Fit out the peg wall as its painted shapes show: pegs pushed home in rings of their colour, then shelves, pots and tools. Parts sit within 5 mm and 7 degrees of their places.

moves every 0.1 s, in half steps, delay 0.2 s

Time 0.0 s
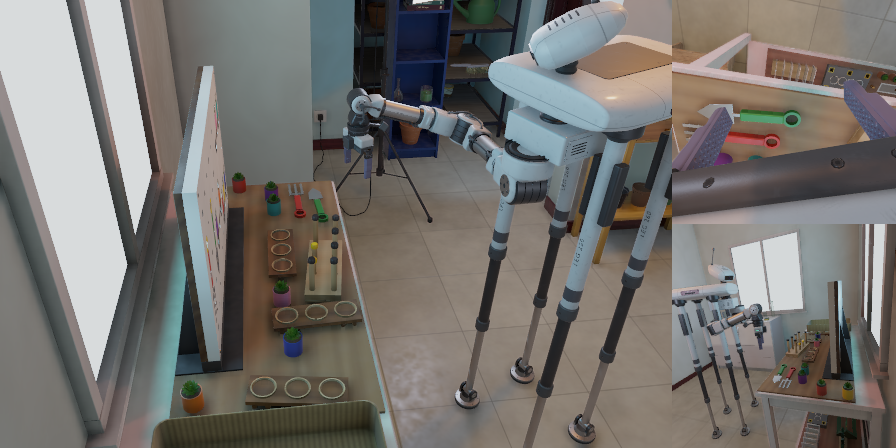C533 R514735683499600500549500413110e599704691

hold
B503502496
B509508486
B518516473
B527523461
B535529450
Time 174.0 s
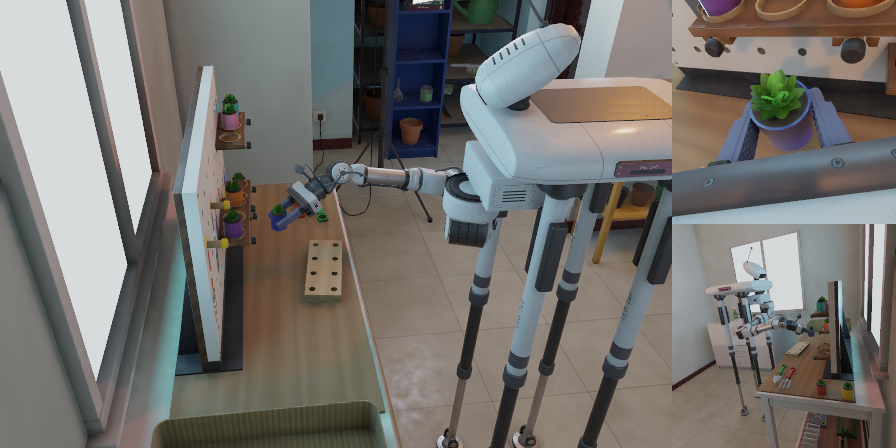C533 R450733612419543459455501589047e586725641

R456492602500520500500
R454492600502520500500
R453496598502520500500
R451498599500520500500
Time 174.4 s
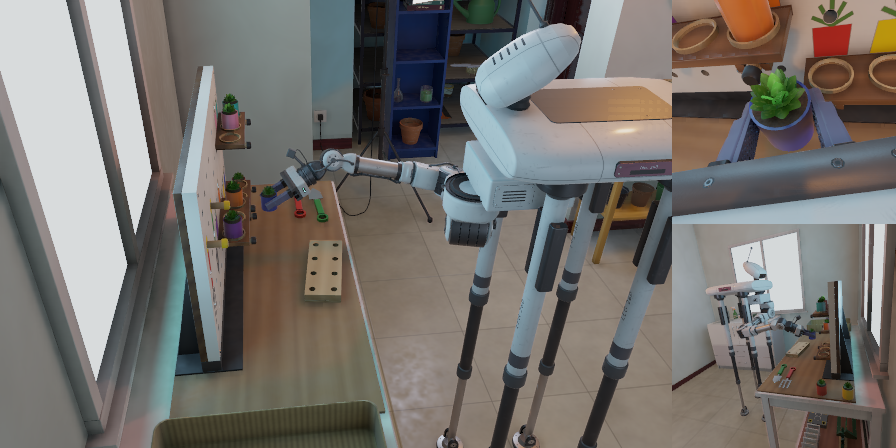C533 R441731634414542471468500595047e579723643

R449500597500518500500
R447502595500518500500
R443504594500518500500
R440506590502516502500
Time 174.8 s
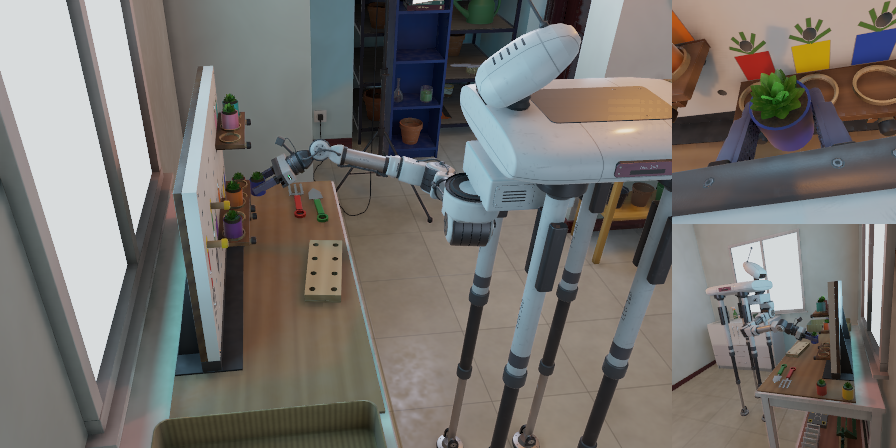C533 R429732658411543484483501599047e568720643

R443508577502510502500
R449510563
R463510541
R476510521
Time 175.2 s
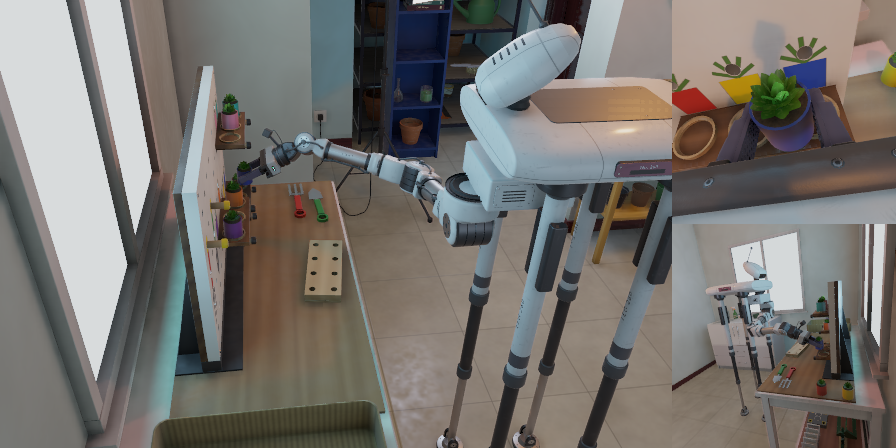C533 R418733673410542489488500599047e552719640

R487504508
hold
hold
hold
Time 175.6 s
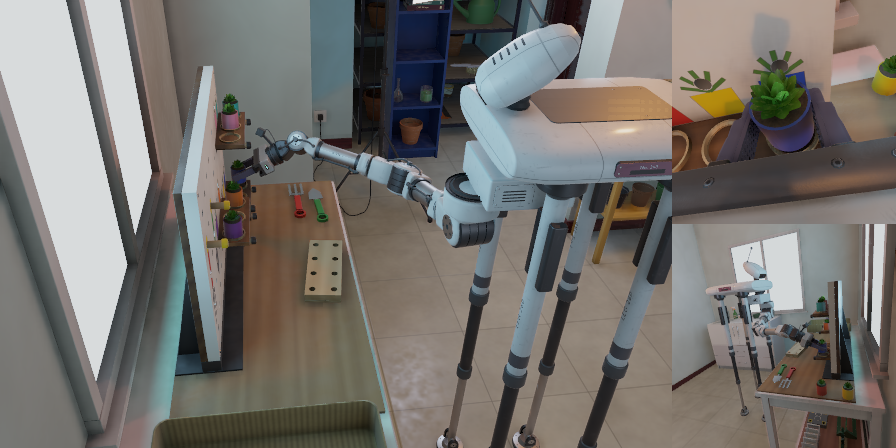C533 R415734676410542490489500599047e546719638

R496510498
R492520499
R494522499
R498518500498500500515
R500512500
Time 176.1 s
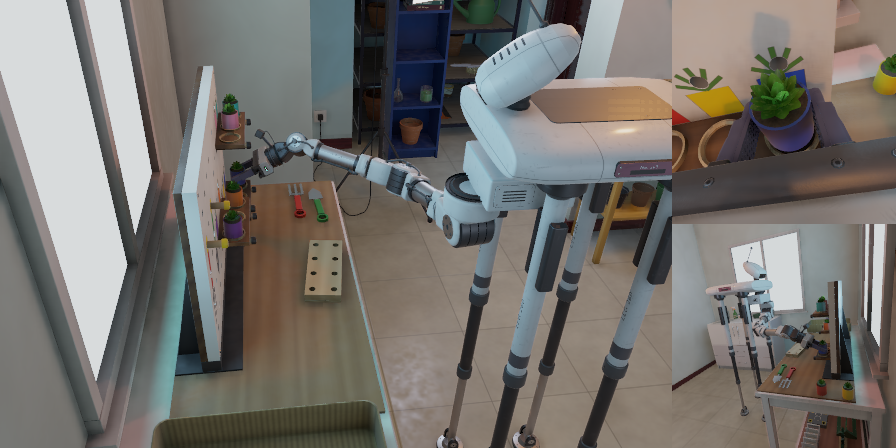C533 R414737675410542490489500599047e545720638

R500506500
hold
hold
hold
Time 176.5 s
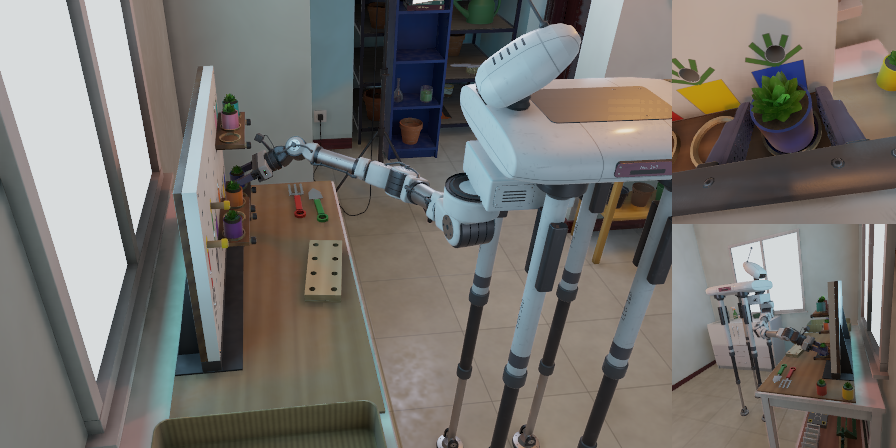C533 R414739675410542489489501599062e545721637

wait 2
R508494501
R520488502
R541476505
R555464505
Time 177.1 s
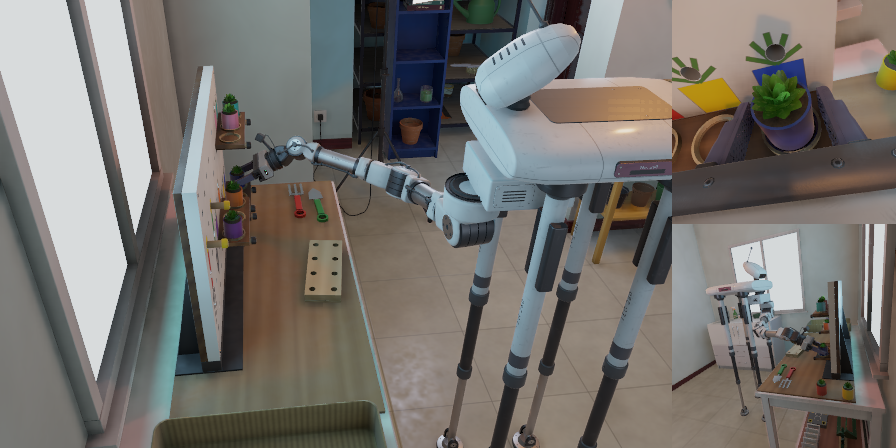C533 R416738676410542490489501599062e547721638

R559454507
R553452506
R537464506
R523478503
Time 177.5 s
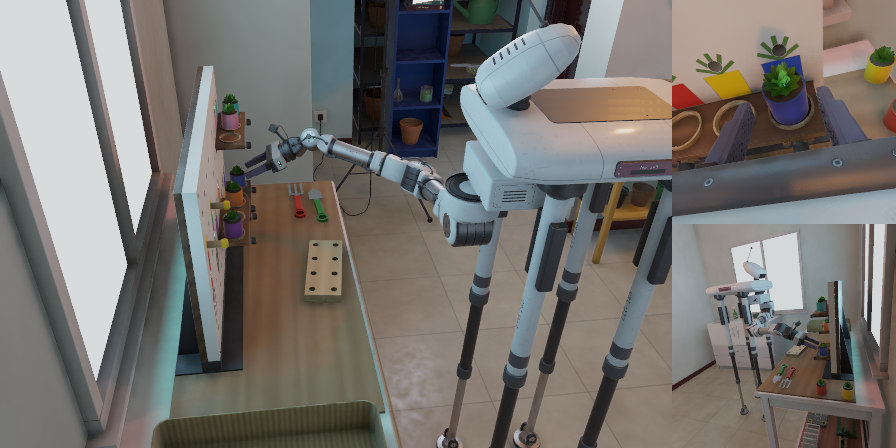C533 R428729677410542490489501599062e560719642

R510490501500500500500
hold
hold
hold
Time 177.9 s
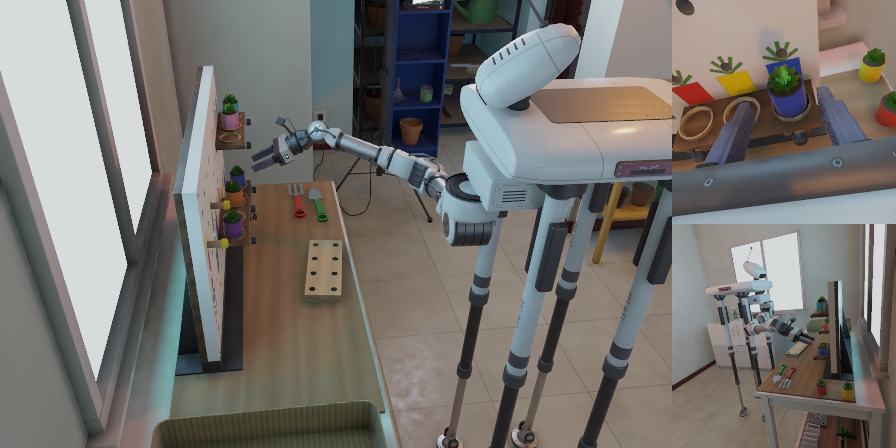C533 R431726677410542490489501599062e563717643

B500499500
B500497500
B500493500
B500489500
B500486500
B500482500
